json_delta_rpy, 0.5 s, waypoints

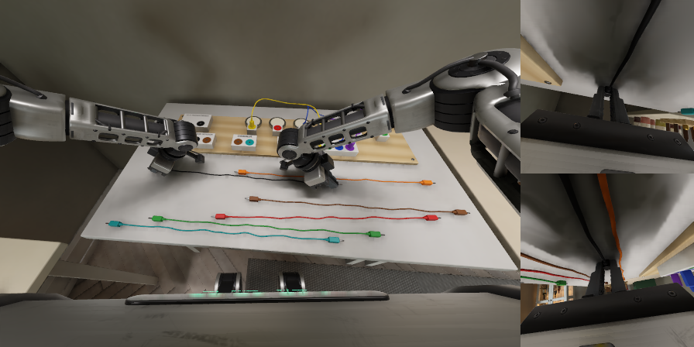R 392 -226 16, -8 -71 -70, 99 -12 0, 12. L 458 333 16, 8 70 -71, -99 12 0, 12. Base. Head -1 55. Camera 111 -1 466, 57 -1 -82, -1 -100 0

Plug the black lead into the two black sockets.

{"right": {"position": {"x": 0.1, "y": 10.0, "z": 40.0}, "rotation": {"roll": 0.2, "pitch": -0.3, "yaw": 0.1}, "grip": 0.00}, "left": {"position": {"x": -0.1, "y": -10.0, "z": 40.0}, "rotation": {"roll": 0.0, "pitch": 0.0, "yaw": 0.5}, "grip": 0.00}, "base": {"forward": 0.0, "left": -0.1, "turn_left": 0.0}}
